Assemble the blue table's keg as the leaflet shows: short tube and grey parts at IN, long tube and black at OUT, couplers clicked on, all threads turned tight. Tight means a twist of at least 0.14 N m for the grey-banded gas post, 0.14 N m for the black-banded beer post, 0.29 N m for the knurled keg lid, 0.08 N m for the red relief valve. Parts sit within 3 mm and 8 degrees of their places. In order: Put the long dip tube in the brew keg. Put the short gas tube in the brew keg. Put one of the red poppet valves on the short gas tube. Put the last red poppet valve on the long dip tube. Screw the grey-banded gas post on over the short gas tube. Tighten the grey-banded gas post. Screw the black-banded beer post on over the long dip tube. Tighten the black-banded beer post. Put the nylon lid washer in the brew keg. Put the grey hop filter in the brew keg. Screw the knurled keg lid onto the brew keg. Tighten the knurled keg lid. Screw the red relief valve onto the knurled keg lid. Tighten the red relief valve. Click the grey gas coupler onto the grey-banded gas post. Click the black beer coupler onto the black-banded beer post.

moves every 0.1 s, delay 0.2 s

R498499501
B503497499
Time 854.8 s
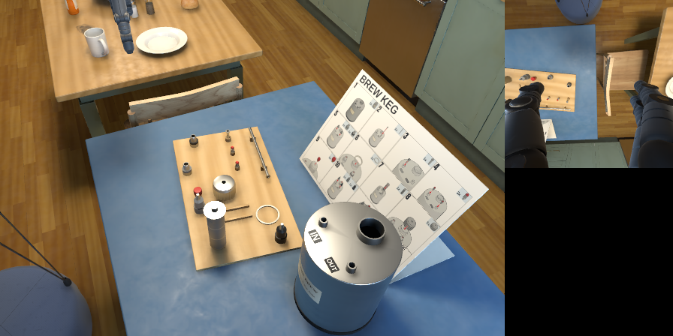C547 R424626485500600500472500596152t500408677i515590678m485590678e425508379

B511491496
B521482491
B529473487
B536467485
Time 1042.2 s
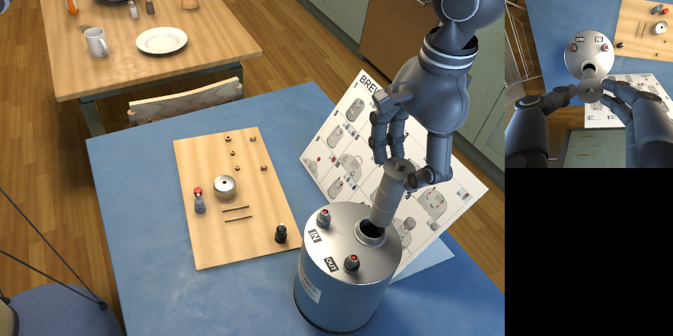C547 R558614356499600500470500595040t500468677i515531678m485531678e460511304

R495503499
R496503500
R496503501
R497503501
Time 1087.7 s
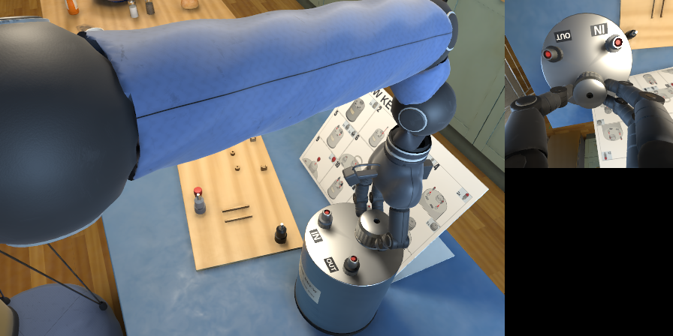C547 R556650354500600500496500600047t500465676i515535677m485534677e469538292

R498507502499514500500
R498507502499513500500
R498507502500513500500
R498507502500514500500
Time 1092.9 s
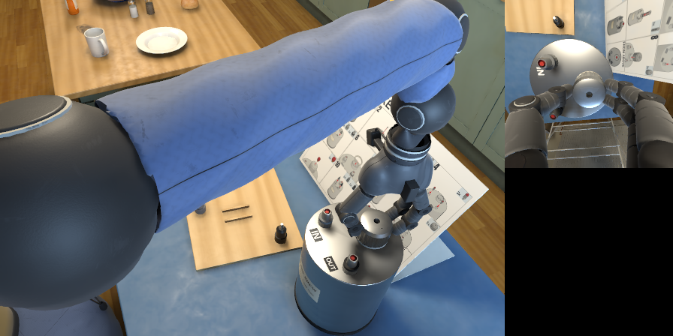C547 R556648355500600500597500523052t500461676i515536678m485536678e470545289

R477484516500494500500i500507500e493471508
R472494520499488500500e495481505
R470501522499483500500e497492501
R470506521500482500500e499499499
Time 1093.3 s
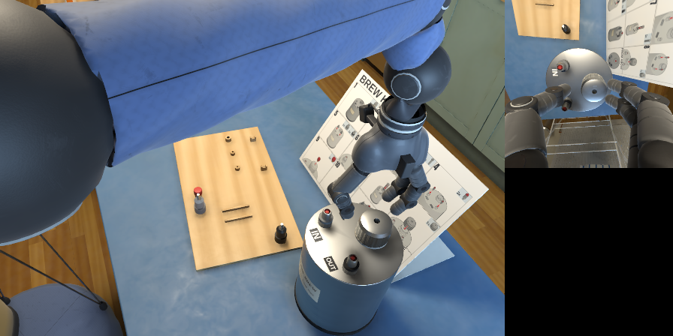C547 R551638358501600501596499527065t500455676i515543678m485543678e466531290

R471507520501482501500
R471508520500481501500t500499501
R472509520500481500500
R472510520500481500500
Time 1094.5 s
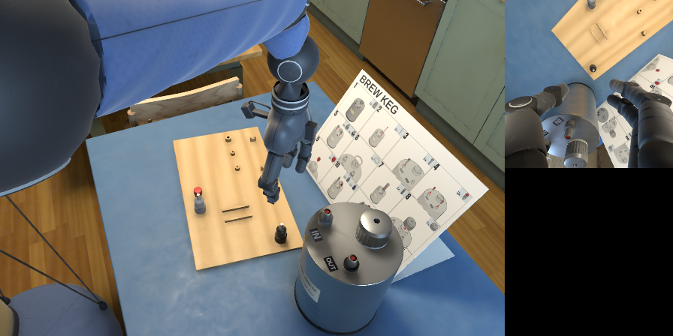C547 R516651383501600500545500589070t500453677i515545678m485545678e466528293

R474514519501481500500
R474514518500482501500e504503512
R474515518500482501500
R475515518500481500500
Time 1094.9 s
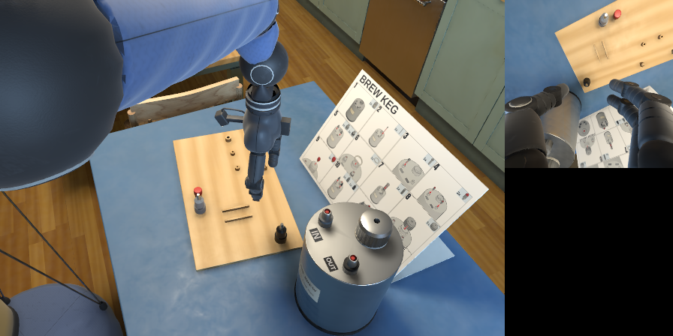C547 R505657391501600501518499598070t500453677i515545678m485545678e467530297

R475516518500481500500
R475516518500481500500
R475516517500482500500e505506517
R475517517500482500500e505507518
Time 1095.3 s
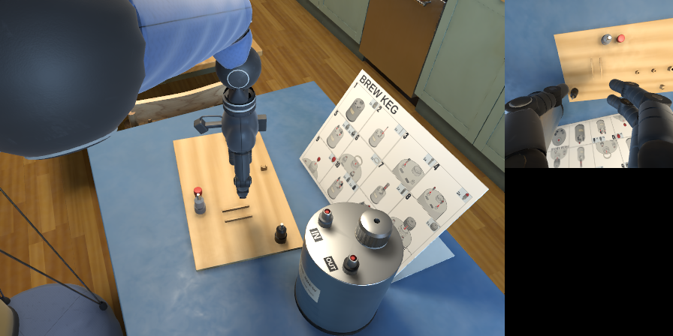C547 R495665399500600500490500599070t500453677i515545678m485545678e469531303

R475517518500481500500e505508519
R476519517500481500500e505509519
R477518517501481500500e504509519
R477519516500481500500
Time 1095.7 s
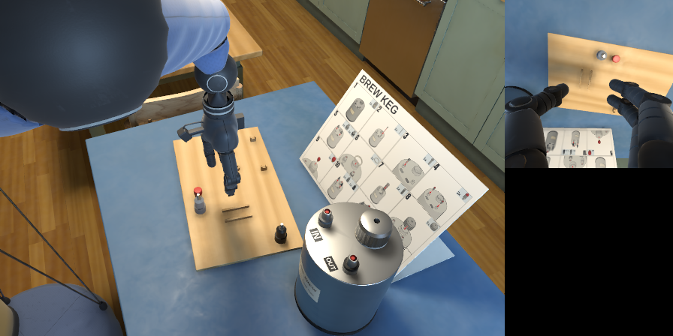C547 R483674407500600500459500591070t500453677i515545678m485545678e471534314

R477521516500481500500
R478523515500482500500
R481523514500482500500
R484522512501483500500e504513516
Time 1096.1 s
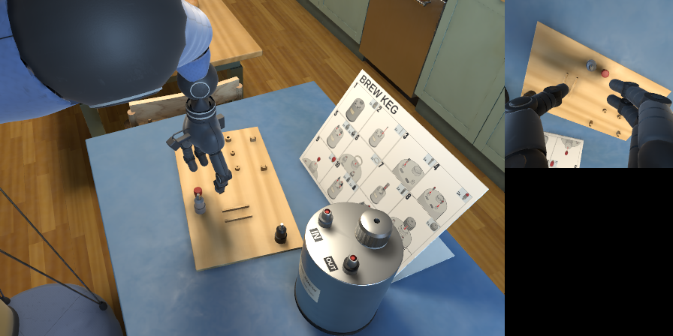C547 R475681413500600500438500578070t500453677i515545678m485545678e473537321

R488520509501486500500e503511514
R493514504500491500500
R497509502500494500500
hold
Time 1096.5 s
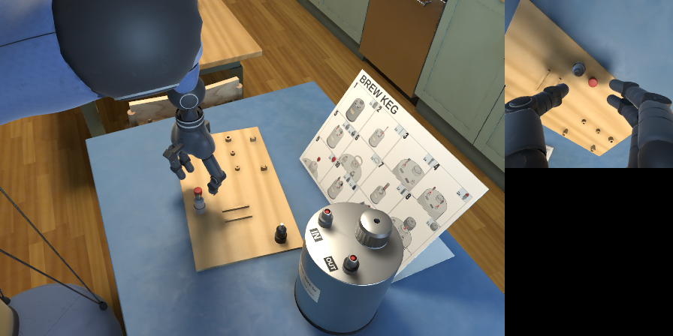C547 R469692418500600500421500561070t500453677i515545678m485545678e474542329

hold
hold
R498499501
hold
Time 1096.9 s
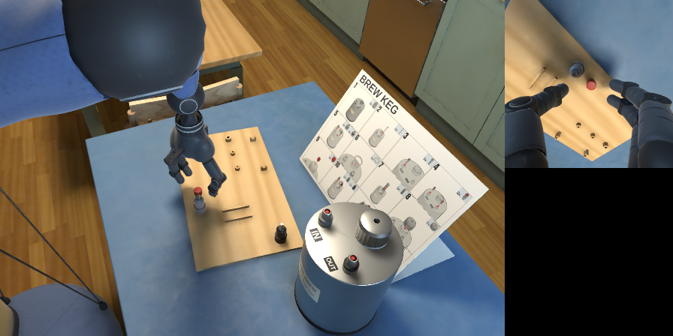C547 R468694418500600500417500556070t500453677i515545678m485545678e475543331

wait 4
R500500500
hold
hold
hold
R498504501t500509500i500492501m500492501
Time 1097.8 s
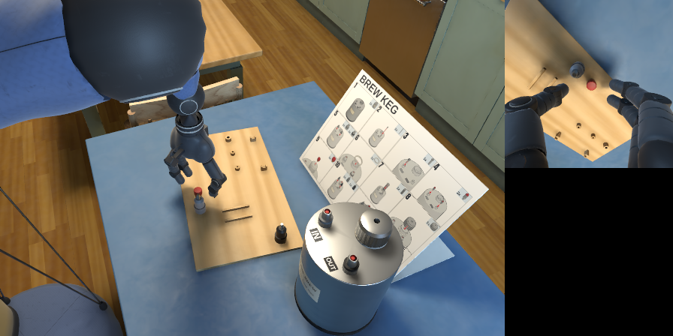C547 R468695418500600500418500557070t500453677i515545678m485545678e475543330

R498509501t500512500i500488501m500488501
R498513501t500512499i500488500
R499513501t500513500i500487500m500488500
R498511501t500505499i500496499m500496499
R499506500t500516496i500487497m500487497
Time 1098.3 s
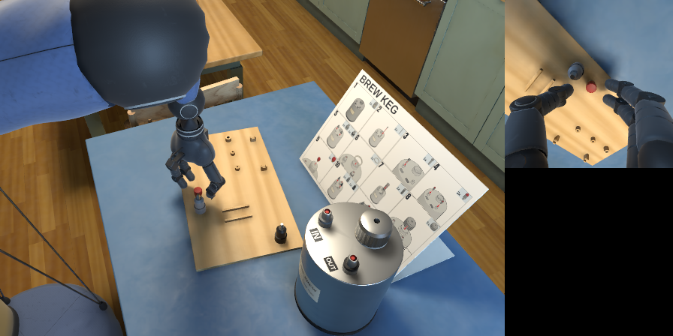C547 R468699418500600500418500557048t500464677i515534678m485534678e476548332

R499502500t500501500i500498500m500498500
Rt500514496i500488497m500489497
Rt500496502i500502501m500501501
Rm500501501
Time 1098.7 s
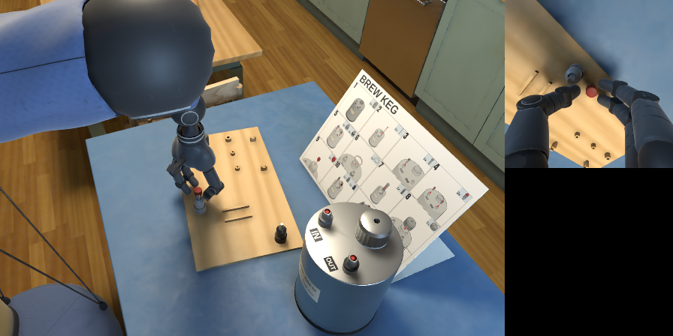C547 R468702418500600500418500557028t500475675i515525677m485526677e476549332

hold
Rt500497501
Rt500503500i500497500m500497500
R499498501t500504500m500495500
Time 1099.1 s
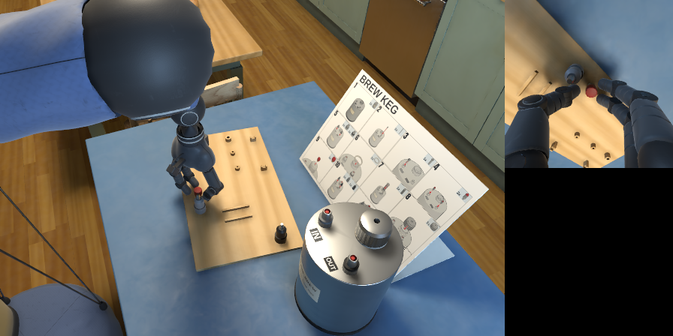C547 R468702418500600500418500557031t500472676i515526678m485526678e476549332

Rt500505500i500496500
Rt500504500i500496500m500495500
Rt500504500i500496500m500495500
Rt500504500i500496500m500495500
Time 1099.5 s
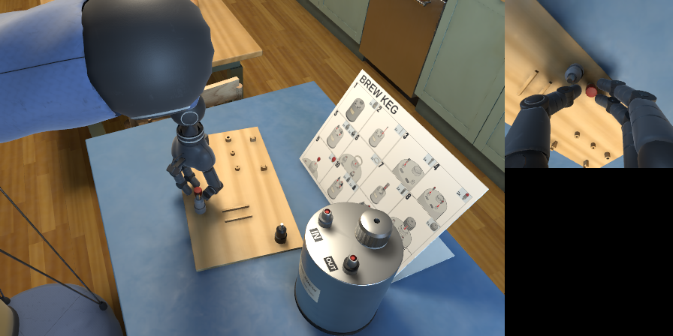C547 R468702418500600500418500557022t500477676i515522678m485521678e476549332

Rt500504500i500496500m500495500
Rt500504500i500496500m500495500
Rt500504500i500496500m500499500
Rt500499500i500496500
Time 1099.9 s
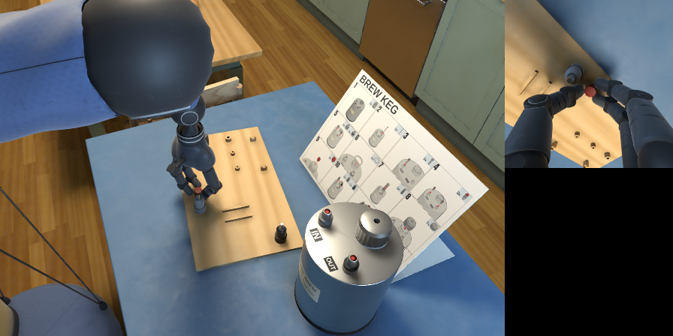C547 R468702418500600500418500557014t500481676i515518678m485517678e476549332

Rt500501500i500501500m500498499
Rt500503498i500498499m500495498
Rt500506498
Ri500497499
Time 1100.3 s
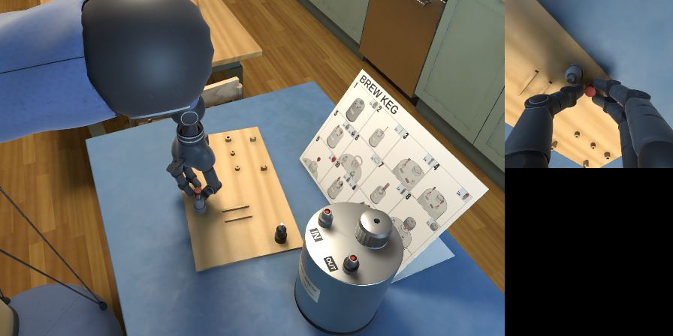C547 R468702418500600500418500557013t500481677i515517678m485516678e476549332

hold
Rm500495499
hold
R499498501t500505498i500496498m500494498
R499491501t500509497i500493497m500492497
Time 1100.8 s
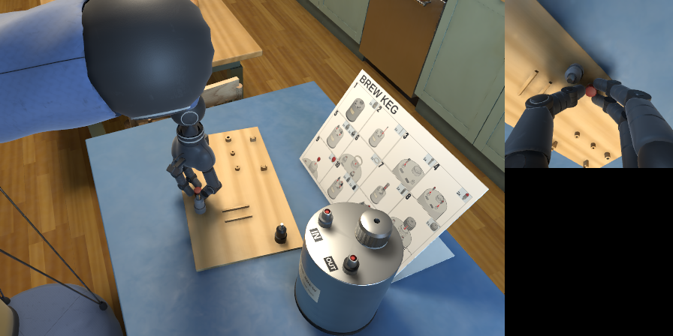C547 R468702418500600500418500557011t500483676i515517678m485516678e476549332

R500482500t500511496i500491497m500490496e497487498
R503472497499499500500e495478495
R507466494499496500500e494475488
R516462489500491500500t500511496i500491497e493473480
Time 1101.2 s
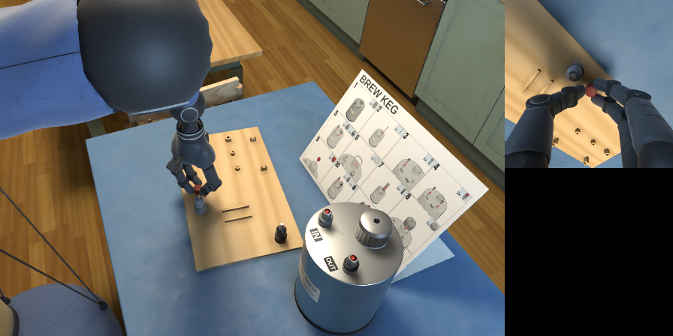C547 R469697418500600500417500556009t500484676i515516677m485515678e475543331

R523461483500486500500t500509496i500493497m500492497e491470477
R527463480499483500500
R528467481499481500500t500510496i500491497m500491497
R529469481500481500500t500512495i500490496m500490496e493487474
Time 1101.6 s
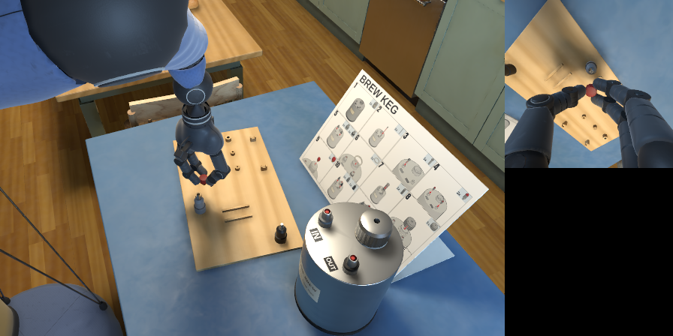C547 R475683413500600500411500546009t500484676i515516677m485515678e472533324

R528470480500482500500m500489496e495494471
R529471479499482500500e494491476
R530471479499481500500e492485483
R529472480500481500500e494492481
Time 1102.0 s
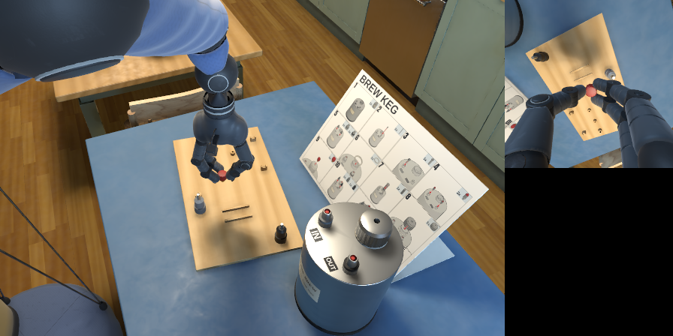C547 R489668403500600500401500516009t500484676i515516677m485515678e467524310

R530472479500482499500e496499477
R531474478499482499500
R531475478499481500500e496498485
R532474478499481500500e498503484
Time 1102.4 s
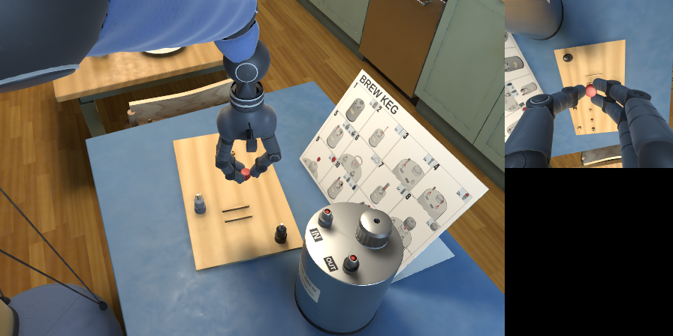C547 R503657393500600501401500488009t500484676i515516677m485514678e464520301

R532475477500482500500e496498488
R532476478500482499500
R532476478499481499500e497496494
R532477477499481499500e501504493
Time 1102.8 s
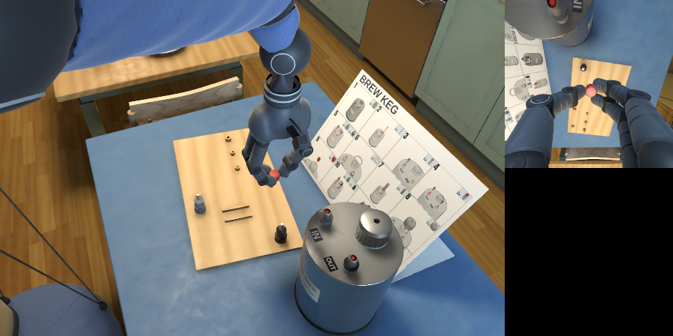C547 R518646383500600501408500461009t500484676i515516677m485514678e462518296

R533479477500482500500
R534481476500482500500
R534481476499481499500
R534483476499481499500e501501506
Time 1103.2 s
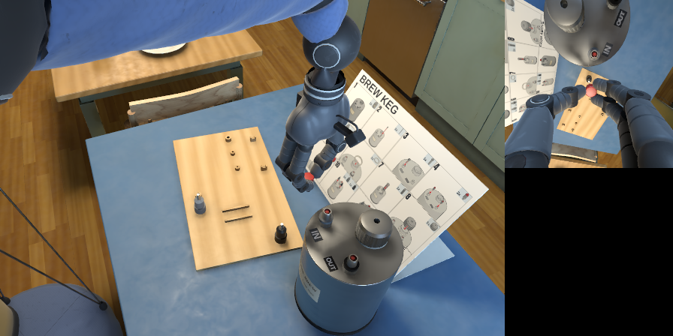C547 R530638374500600501420500440009t500484676i515516677m485514678e461518293

R534487476500482499500e505509505
R530496478500484499500e507511506
R524503482499487499500
R514507491499491499500
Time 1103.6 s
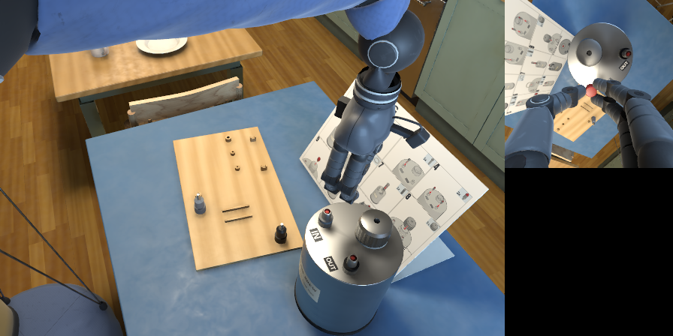C547 R547632362500600501442501419009t500484676i515516677m485514678e462517295

R505507498500494499500
R499503501500497499500
R498500500
hold
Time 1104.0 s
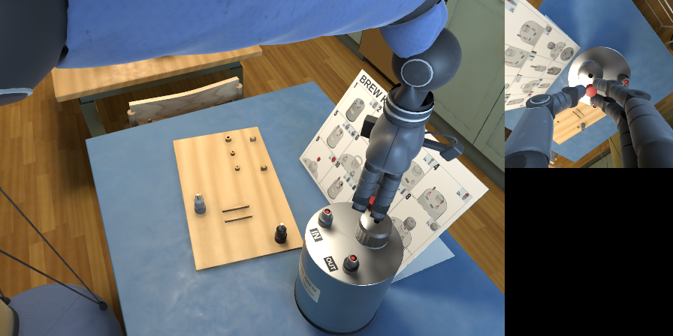C547 R553635358500600501452500412009t500484676i515516677m485514678e463519297

hold
hold
hold
hold
R497498502
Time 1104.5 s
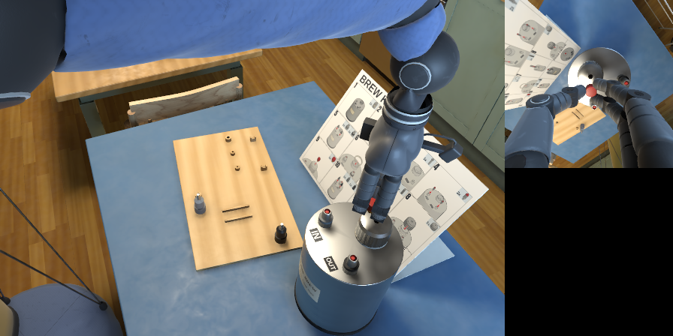C547 R553635357500600500453501412009t500484676i515516677m485514678e463519297

hold
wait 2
R500498501
R501499500
R502500499
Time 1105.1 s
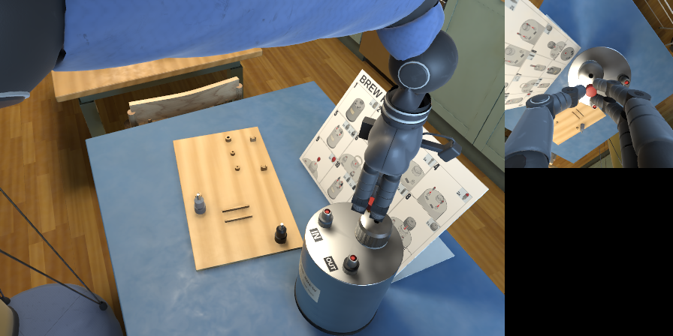C547 R553635358500600500453501412009t500484676i515516677m485514678e463519297

R503501499
R503501499
R503501499
R502502499
